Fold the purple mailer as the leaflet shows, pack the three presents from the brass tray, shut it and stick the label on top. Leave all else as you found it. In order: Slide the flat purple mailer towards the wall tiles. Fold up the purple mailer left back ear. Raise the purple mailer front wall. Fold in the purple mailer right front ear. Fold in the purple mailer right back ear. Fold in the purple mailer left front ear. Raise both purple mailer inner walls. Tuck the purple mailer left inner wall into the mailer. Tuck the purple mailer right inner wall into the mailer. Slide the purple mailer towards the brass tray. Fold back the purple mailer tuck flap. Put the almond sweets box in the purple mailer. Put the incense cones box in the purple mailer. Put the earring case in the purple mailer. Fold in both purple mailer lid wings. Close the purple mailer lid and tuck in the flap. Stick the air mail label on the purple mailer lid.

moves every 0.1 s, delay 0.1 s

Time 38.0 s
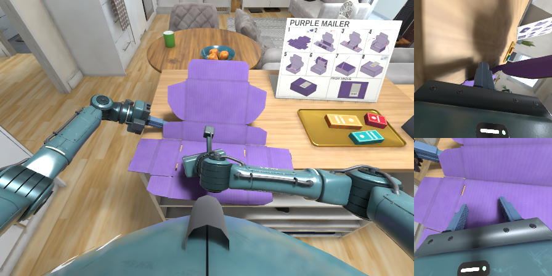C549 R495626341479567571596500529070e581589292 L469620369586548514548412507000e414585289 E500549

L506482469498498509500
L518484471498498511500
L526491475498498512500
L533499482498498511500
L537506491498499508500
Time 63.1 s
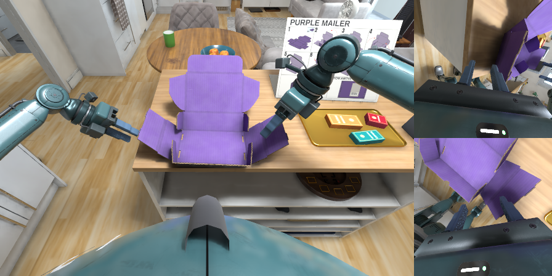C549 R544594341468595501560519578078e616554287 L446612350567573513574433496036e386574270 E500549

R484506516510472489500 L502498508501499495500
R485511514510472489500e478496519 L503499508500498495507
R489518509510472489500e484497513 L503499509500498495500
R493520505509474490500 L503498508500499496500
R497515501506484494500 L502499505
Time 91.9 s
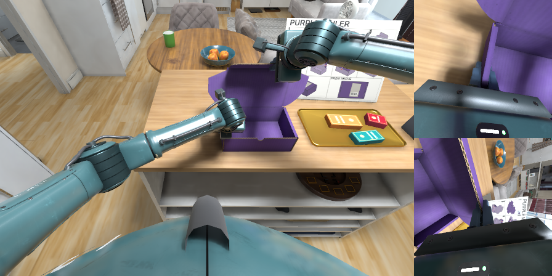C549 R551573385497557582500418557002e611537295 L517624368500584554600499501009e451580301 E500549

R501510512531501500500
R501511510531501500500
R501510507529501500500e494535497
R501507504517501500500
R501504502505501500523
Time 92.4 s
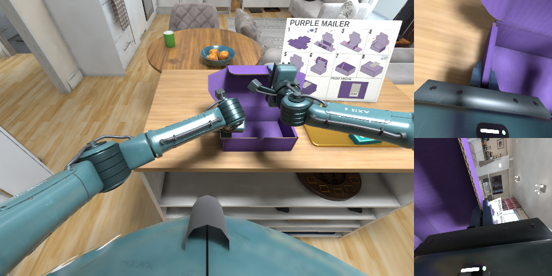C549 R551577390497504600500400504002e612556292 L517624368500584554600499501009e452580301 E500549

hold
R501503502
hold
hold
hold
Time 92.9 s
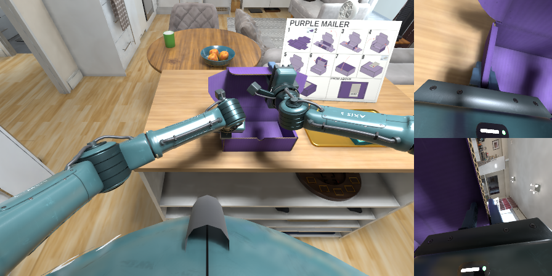C549 R551577390497503600501400503026e611557292 L517624368500584554600499501009e452580301 E500549

R500503499499500500524
R500497486495500500500
R501491471491500500500
R501486463489500499500
R500486461488500499500
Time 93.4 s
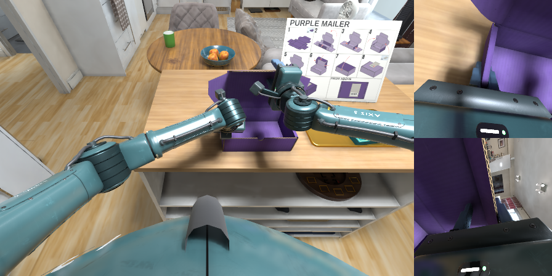C549 R551575382497511599501401511050e614555290 L517624368500584555600499501009e451580301 E500549

R500486461488500499500
R500488464489500500500
R500492477e506487494
Re503493498
hold
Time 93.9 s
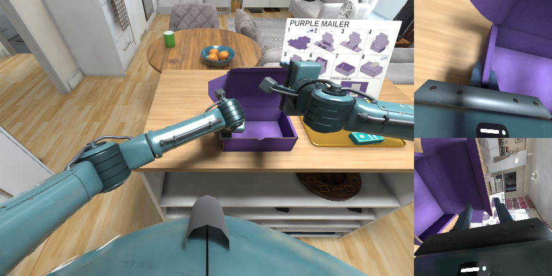C549 R551568365497527596501404527050e621547283 L517624368500584555600499501009e451580301 E500549

R501502501499500499500
hold
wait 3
R499500501
R499499501
hold
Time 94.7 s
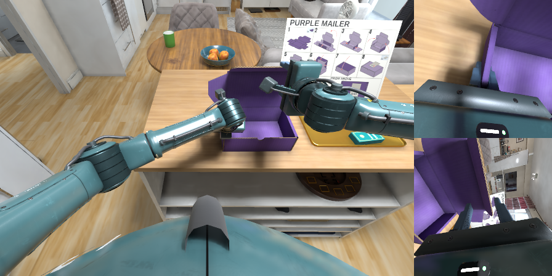C549 R551568365497528596500404528050e621546283 L517624368500584555600499501009e451580301 E500549

hold
hold
L500501501500500500500
hold
hold
hold
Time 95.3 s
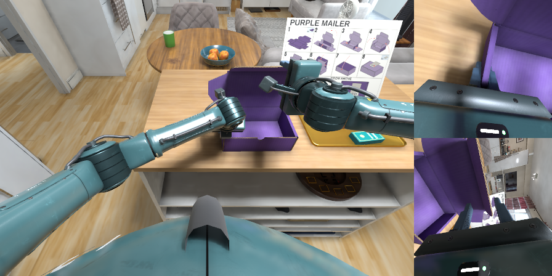C549 R551568365497528596500404528050e621546283 L517624368500585553600499501009e452580301 E500549

L500500500500500500500
hold
hold
hold
hold
R501501492496506506500 L500500500500500500540
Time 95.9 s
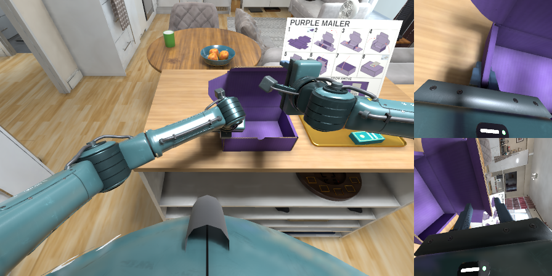C549 R551568365497528596500404528050e621546283 L517624368501585553600499501009e451580301 E500549

R502503485492512512500 L500500500500500500540
R503505482491514514500 L500500500501500500540
R504507482491514514500 L500499500501500501540
R505510483491515514500 L500496495504500502540
R504512484491515514500 L499489489504501502540
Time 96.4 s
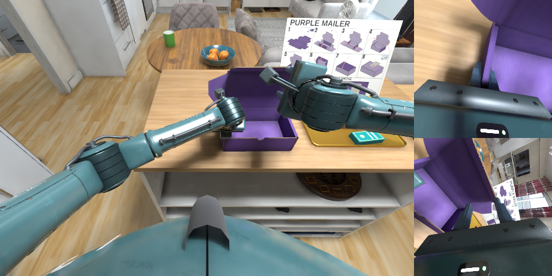C549 R553570358508539592523410537050e620547285 L517624368500584554600499501009e451580301 E500549

R504513485490514514500 L498475478501502501540
R505513485490514514500 L495461472499503502534
R505514485491514514500 L481460474498503502500
R504515485491514514500 L464467480497503503500e463493503
R504514486491514514500e499503500 L450478487497503503500e453493499
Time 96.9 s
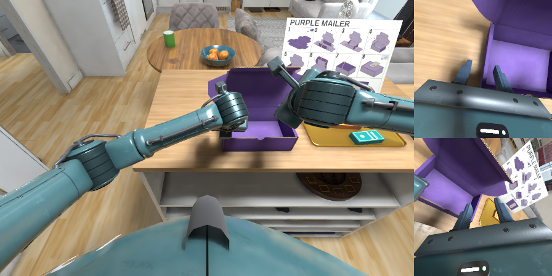C549 R555577350518558579555427540050e617550287 L514609357500583556600502497053e444579301 E500549

R504514486491514514500e500502499 L444484492498503503500
R504514486491515514500 L442488494498503502500
R504515485490514514500 L442488495497504502500
R504514485490514514500 L441488495497504502500
R504514485491514514500 L441488495497503503500
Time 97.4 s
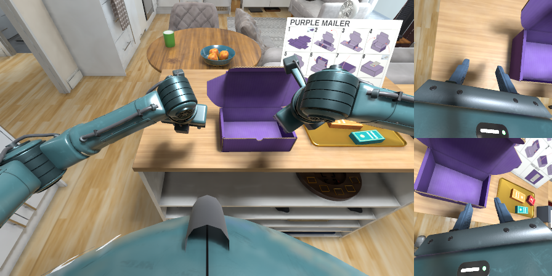C549 R557584342520575563581451533050e618552286 L486600352500585553599506490060e418576297 E500549

R502514485491514514500 L441488495498503503500
R502514486491514514500 L441488495498503502500e453482474
R503514486490514514500 L441488494498503502500
R503514485491514514500 L442487494498503502500
R502513485491514514500 L443488494497504502500
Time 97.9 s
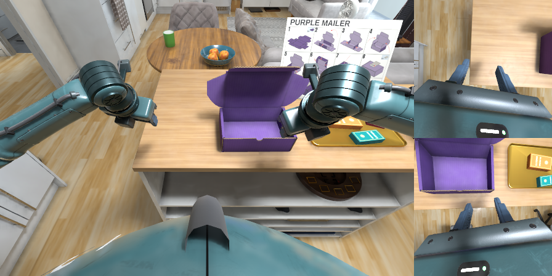C549 R559591334513589545596478516050e620555282 L454594349499586550598510484060e393569284 E500549

R501512486491513513500 L446489495498503502500
R501507492494508508500 L465493497499502502500
R501503497498503503500 L487498499
hold
hold
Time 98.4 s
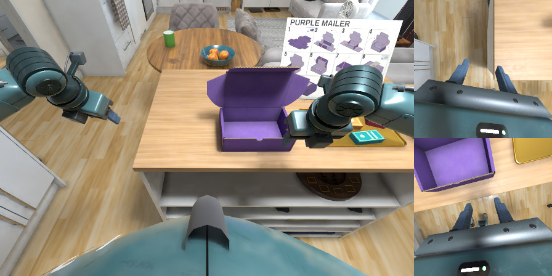C549 R560596329503594533600497499050e623557277 L434589347499588548597513479060e380561271 E500549

R499500500500500500500
hold
R500500500 L500500499
hold
hold
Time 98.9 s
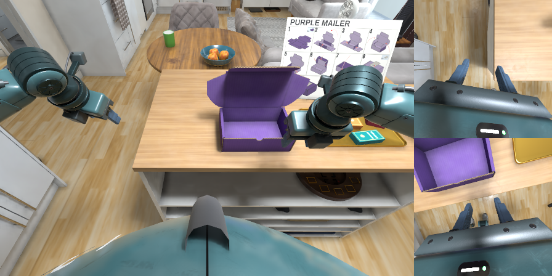C549 R559596329503594533600497499050e623557277 L434589347499588548597513479060e381561271 E500549

hold
L500500500
B500497500
B501493500
B502488500
B503483500
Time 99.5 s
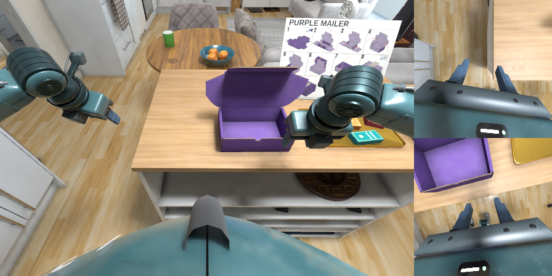C549 R560596329503594533600497499050e623557277 L434589347499588548597513479060e380561271 E500549

B504478501
B505474501
B505470501
B506467500
B506465500
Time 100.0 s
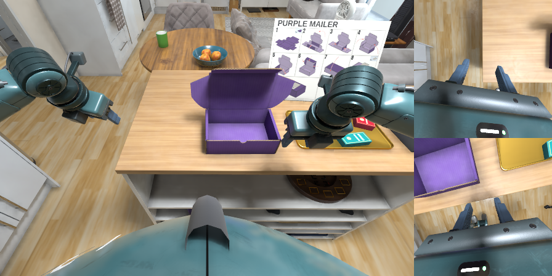C549 R560596329503594533600497499050e622557277 L434590346499588548597513479060e379561270 E500549

B507463500
B507462501
B507462501
B506463501
B506463501
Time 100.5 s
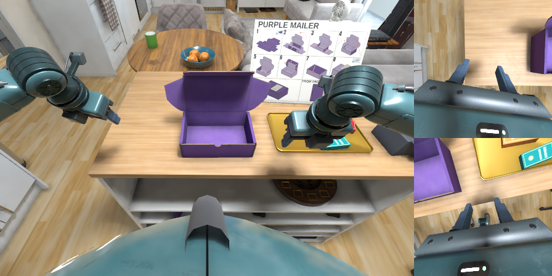C549 R559596329503594533600497499050e621557277 L434589346499588548597513479060e378561270 E500549

B506465501
B506468500
B505471500
B504474500
B504478501
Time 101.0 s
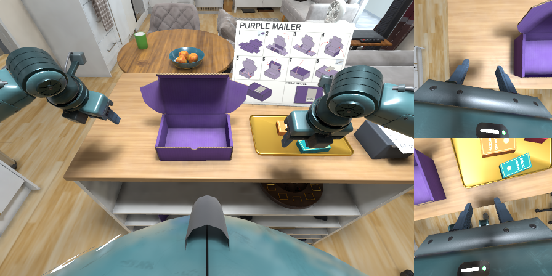C549 R560596329503594533600497499050e622557277 L434589346499588548597513479060e379561271 E500549

B503483501
L499500500 B502488500
B501493500
hold
hold
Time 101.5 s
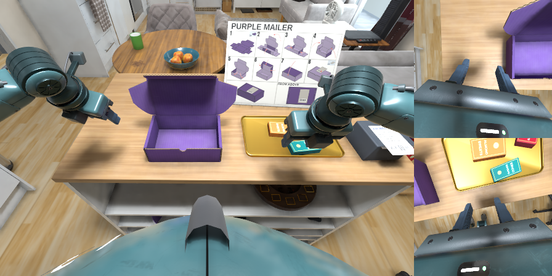C549 R559596329503594533600497499050e623557277 L433589346499588548597513479060e380561271 E500549

hold
hold
hold
R507501517499492500536
R514503532498484499500
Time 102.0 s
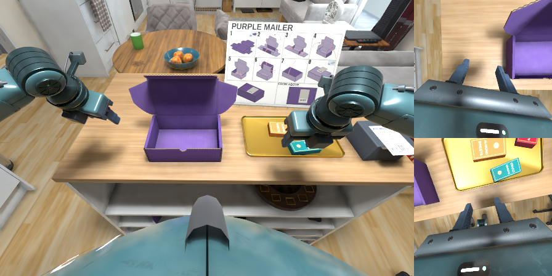C549 R560596329503595533600497501050e623557277 L433589346499588548597513479060e380561271 E500549

R516503536498476498500
R514503532498471498500
R512502530498468498500
R512502529497468498500
R512502528497468498500
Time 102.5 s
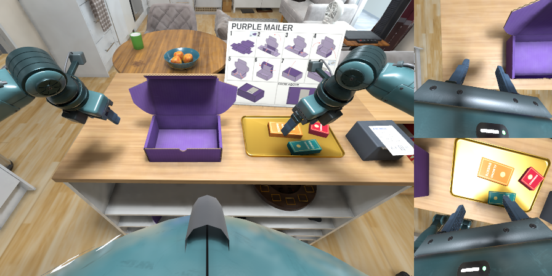C549 R567597346493596527591495542085e623555278 L433589346499588548597513479060e380561271 E500549

R513502528497468498500
R513503528498468498500
R513504528498467498500
R513506528498467498500
R511509527498468497500
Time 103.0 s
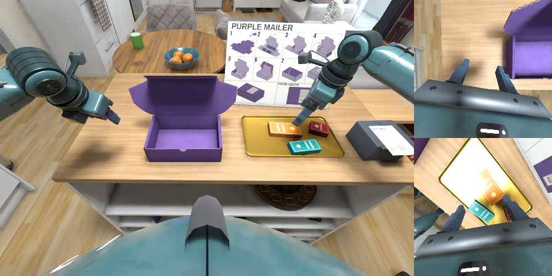C549 R574599362483598512547497588086e616555287 L433589346499588548597513479060e380561271 E500549

R506519520498471497500
R502527512498475498500
R501521504499485499500
R500508501500494499500
hold
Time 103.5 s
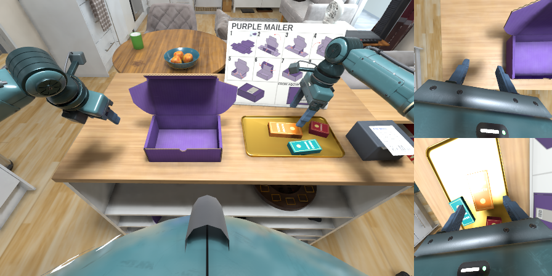C549 R576608369482598501508500600086e606557296 L433589346499588548597513479060e380561271 E500549

hold
hold
hold
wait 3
R493520498500501500500e499506499
R487539496500502500500e496514498
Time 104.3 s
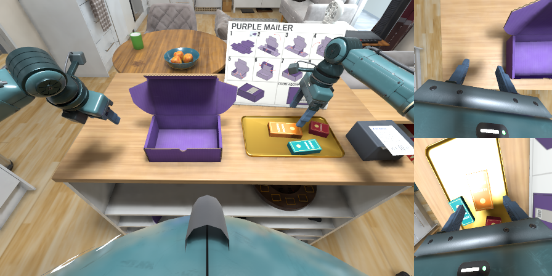C549 R576608369483598501507500600086e606557296 L434589346499588548597513479060e380561271 E500549

R488539497e495514498
R494525499e495510500
R497518500
R497516500
R498510500
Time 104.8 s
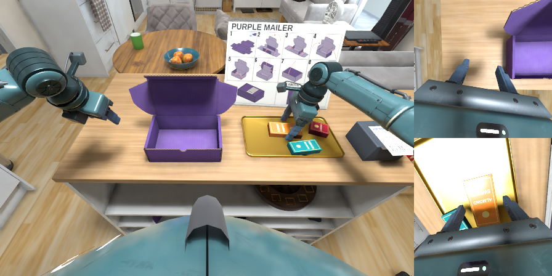C549 R572624368483598502509500600086e603563296 L434590346499588548597513479060e380561271 E500549

hold
hold
R500500500500500500466
hold
hold
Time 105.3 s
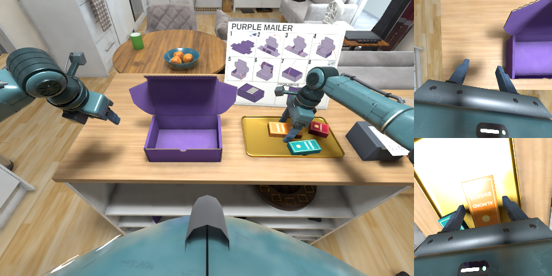C549 R571626368483598502509500600079e603564296 L433590346499588548597513479060e380561271 E500549

hold
hold
hold
hold
R500500500500500500492
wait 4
R500474500500503500500
R500449500500507500500
